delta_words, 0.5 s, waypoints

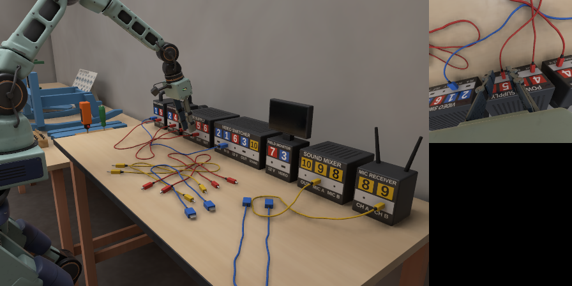R -100 326 1261, 22 96 18, -63 0 78, 34. Base. Camera 415, 0 30 95, 100 0 0

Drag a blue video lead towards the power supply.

R left 65 up 12 near 157 tipnear 7 ccw 32 tipleft 4
